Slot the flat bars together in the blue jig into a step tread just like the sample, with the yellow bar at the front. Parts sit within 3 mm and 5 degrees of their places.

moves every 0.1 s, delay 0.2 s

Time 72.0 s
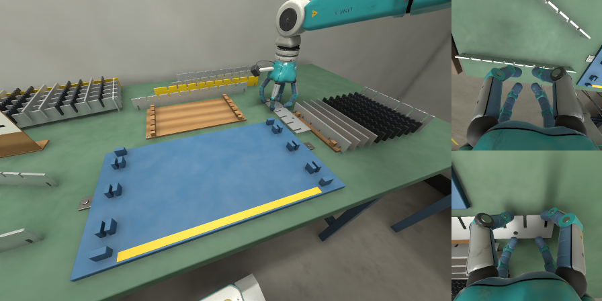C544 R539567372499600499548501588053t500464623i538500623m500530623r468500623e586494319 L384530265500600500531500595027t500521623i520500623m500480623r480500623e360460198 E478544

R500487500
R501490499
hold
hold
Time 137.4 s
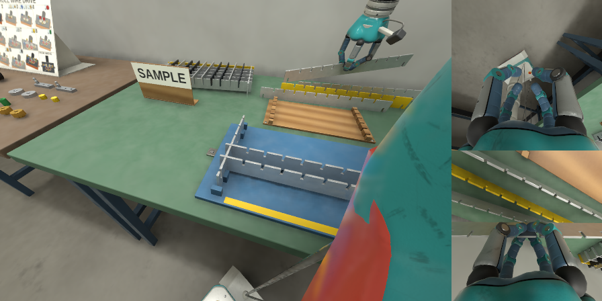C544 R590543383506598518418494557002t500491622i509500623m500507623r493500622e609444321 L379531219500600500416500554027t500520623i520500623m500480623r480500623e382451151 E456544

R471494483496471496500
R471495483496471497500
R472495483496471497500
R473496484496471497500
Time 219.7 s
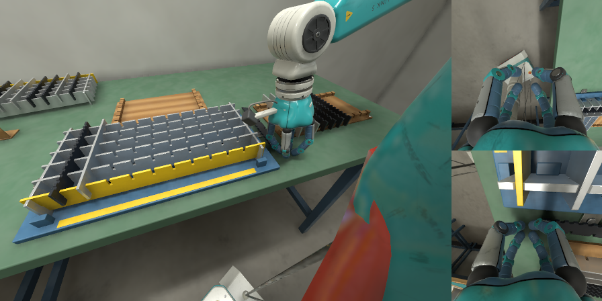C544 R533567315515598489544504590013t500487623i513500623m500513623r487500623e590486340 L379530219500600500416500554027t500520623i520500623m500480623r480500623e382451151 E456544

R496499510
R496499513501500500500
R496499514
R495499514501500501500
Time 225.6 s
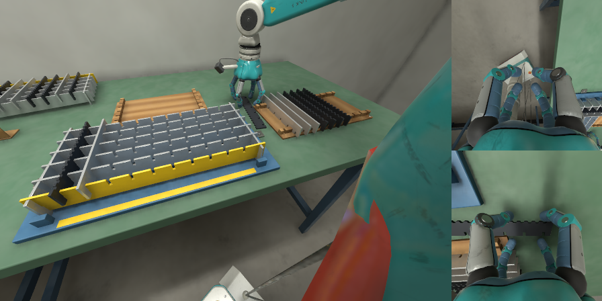C544 R515567377499600500554501584059t500464623i536500623m500536623r463500623e575488345 L379530219500600500416500554027t500520623i520500623m500480623r480500623e382451151 E456544

hold
R500499500i501500500
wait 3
Ri501500500r501500500
hold
hold
R501500499
R501501499
Rr501500501
hold
Ri499500500
R500501500
hold
R500501500500500500500
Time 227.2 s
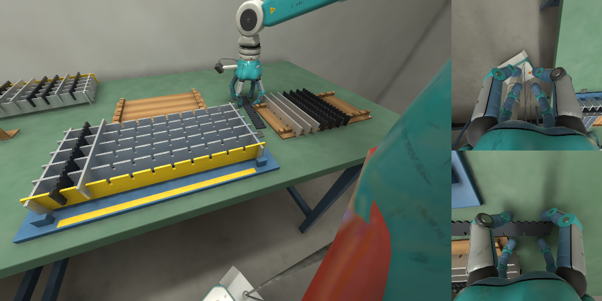C544 R515567377499600500554501584059t500464623i537500623m500536623r464500623e575488345 L379530219500600500416500554027t500520623i520500623m500480623r480500623e382451152 E456544

hold
hold
Rt500505500i495500500m500495500r506500500
hold
Rt500505500i495500500m500495500
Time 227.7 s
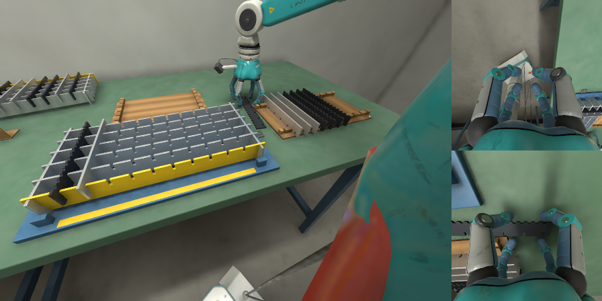C544 R514567377499600500554501584059t500464623i536500623m500536623r464500624e575488345 L379530219500600500416500554027t500520623i520500623m500480623r480500623e382451152 E456544

Rt500505500i495500500m500495500r506500500
Rt500505500i495500500m500495500r506500500
Rt500505500i495500500m500495500r506500500
Rt500505500i495500500m500495500r506500500
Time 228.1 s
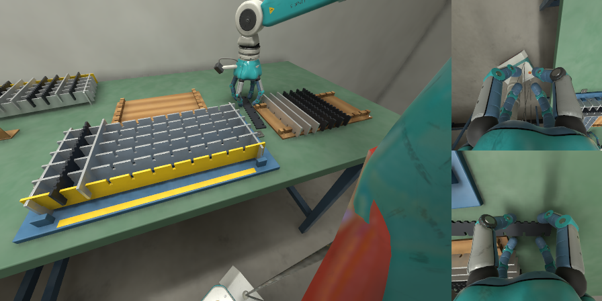C544 R514567377500600500554501584048t500470623i531500623m500531623r467500624e575488345 L379530219500600500416500554027t500520623i520500623m500480623r480500623e382451152 E456544

Rt500501500i495500500m500499500r506500500
Rt500499500i495500500r506500500
Rt500504499i495500499m500493498r506500498
Rt500508498i492500497m500489497r509500497
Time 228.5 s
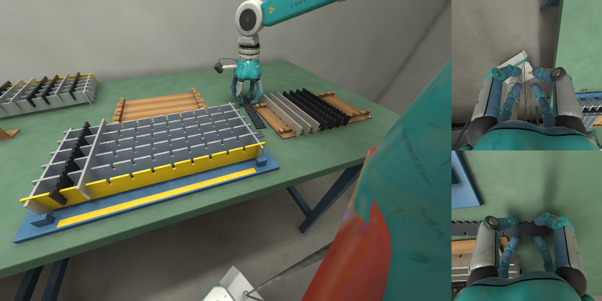C544 R514567378499600500554500584042t500473623i525500624m500528624r472500624e575488345 L379530219500600500416500554027t500520623i520500623m500480623r480500623e382451152 E456544

hold
Ri491500496m500489496r510500496
Rt500506498i489500496m500487496r511500496
Rt500507497i488500495m500486495r513500495
Rt500508497i487500495m500485495r514500495
Rt500509496i485500494m500483494r515500494
R500499500t500510496i484500493m500482493r517500494
R501499499t500511495i483500492m500481492r518500493
Ri482500491m500479491r519500492
R501497499t500512494i480500490m500478490r520500491
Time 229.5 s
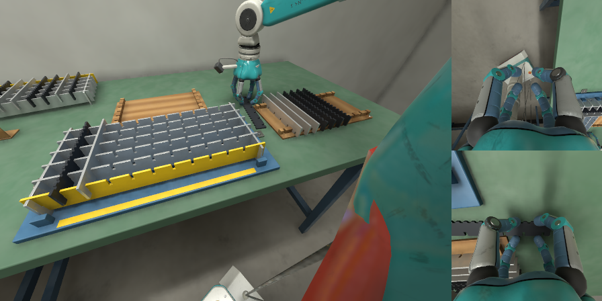C544 R514567378499600500554501584037t500477623i525500623m500527623r473500623e575488345 L379530219500600500416500554027t500520623i520500623m500480623r480500623e382451151 E456544

R501494499t500513494i479500490m500477490r522500490
R500490500t500514493i478500489m500476489r523500489
R500488500t500515493i477500488m500474488r524500489
R501487499t500516492i475500487m500473487r525500488
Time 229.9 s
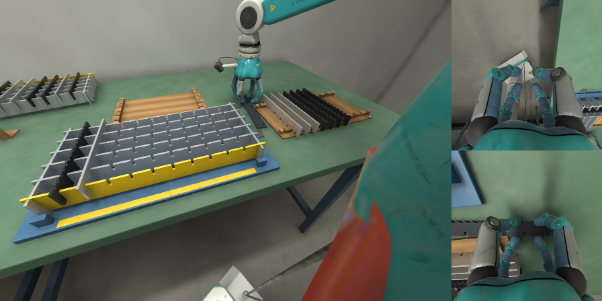C544 R515566377499600500554501584036t500477622i525500623m500527623r473500623e575487345 L379530219500600500416500554027t500520623i520500623m500480623r480500623e382451151 E456544

R501489499t500517492m500472486r526500487
Rt500518491i473500485m500471485r527500486
R500497500i472500485m500470484r529500485
hold
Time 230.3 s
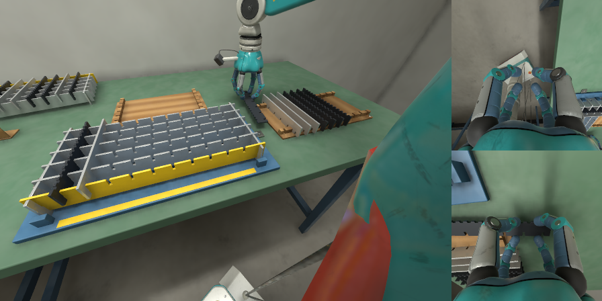C544 R515562377499600500554500584036t500477622i524500623m500527623r473500623e577485345 L379530219500600500416500554027t500520623i520500623m500480623r480500623e382451151 E456544

hold
R498493497499500501500 Lt500501500i501500500m500499500r498500500
R494487494498499501500
R485481488497497503500
R476479480496496505500 L501498500m500499500
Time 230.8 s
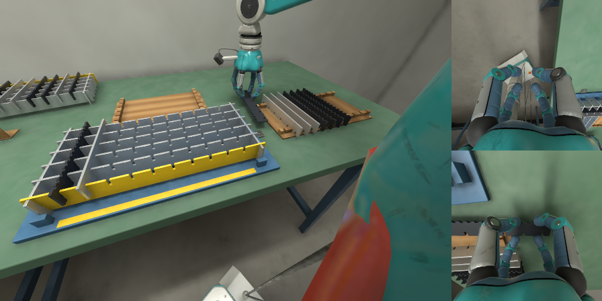C544 R514561377499600499554501584036t500477622i524500623m500527623r473500623e577484345 L379530219500600500416500554028t500521623i520500623m500480623r480500623e382451151 E456544

R467478473494494506500 L503495502501499499500
R460477467493493508500 L507491506502498498500
R456477464493492509500 L512488514504496496500
R454479463493492510500 L519487521505495494500
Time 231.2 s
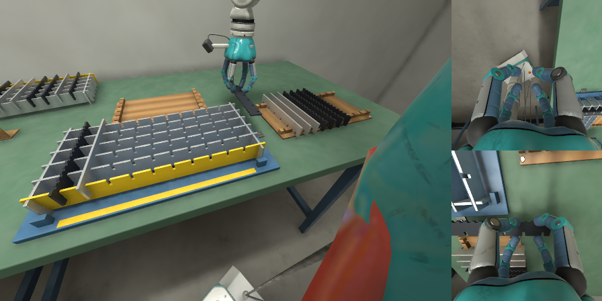C544 R504553369493600493549509587036t500477622i524500623m500527623r473500623e574483346 L379530220501600500415501553029t500521623i521500623m500478623r478500623e382451151 E456544

R454481462493492510500 L526487529507492492500
R454482462493492510500 L531486535509490489500
R453482462493492511500 L534486539509490487500
R453483462493492511500 L535487540509490487500e495501523
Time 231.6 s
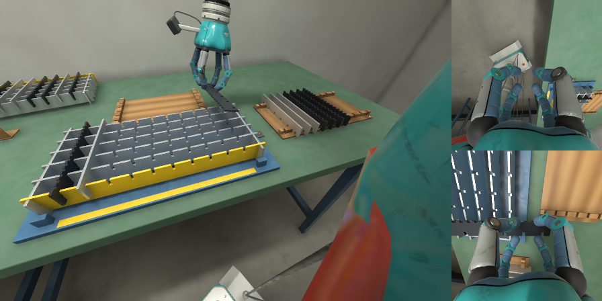C544 R485544353480596482536524590036t500477622i524500623m500527623r473500623e566485347 L387525229509599508411504546030t500521623i521500623m500478623r478500623e381451155 E456544

R453484462494492511500 L537488541509489486500e496500525
R453485462494492512500 L537489541509489485500e496504525
R453485462494492513500 L537489542508490485500
R453486461495492512500 L536490541507490485500
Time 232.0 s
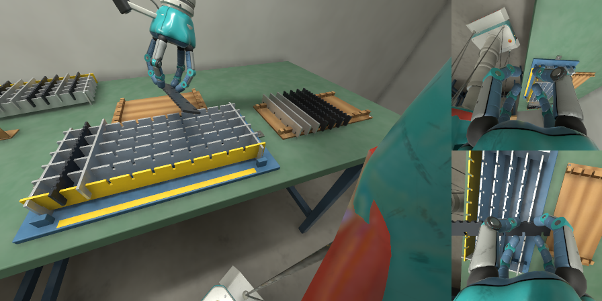C544 R464537336469590470520538591036t500477622i524500623m500527623r473500623e554489347 L402519247525594524407517533030t500521623i521500623m500478623r478500623e379451164 E456544

R454486462495493512500 L536492540507490484500
R455487463495494512500 L534493538507491485500
R461490467496495511500 L530495533506493487500
R468493473497495509500 L524497526504495489500
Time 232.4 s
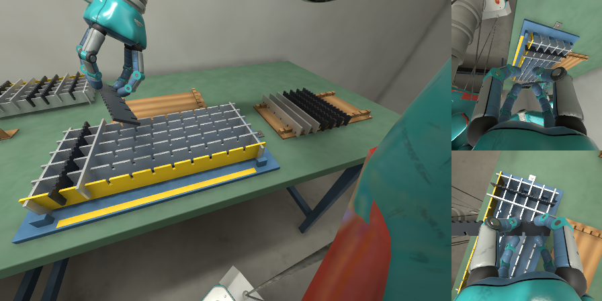C544 R443531320457580458501547588036t500477622i524500623m500527623r473500623e539493344 L418515265541583538409535521030t500521623i521500623m500478623r478500623e378455177 E456544

R478497481498497507500 L517499518503496492500
R486499487499498505500 L511500511502497495500
R494499494 L506500505
hold
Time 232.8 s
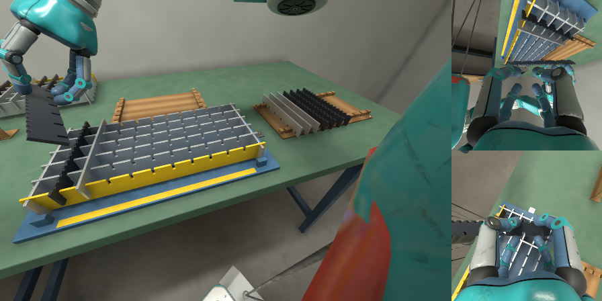C544 R428528308450572451489550586036t500477622i524500623m500527623r473500623e528497339 L429514277550573547414549516030t500521623i521500623m500478623r478500623e378459186 E456544

R501498499
hold
L501500499
L504504502
L507510506
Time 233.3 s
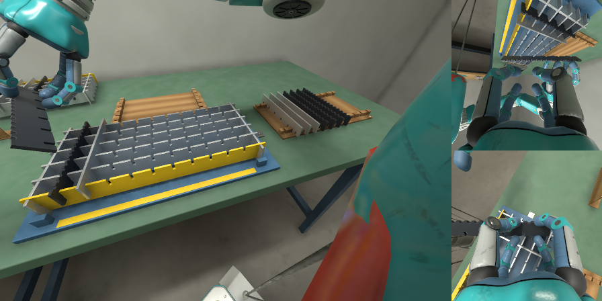C544 R427528307449571451487550585036t500477622i524500623m500527623r473500623e526497338 L430515279551571548415550516030t500521623i521500623m500478623r478500623e378460187 E456544

L511519512501501499500
L513525516501502498500
L513522514
L512517511
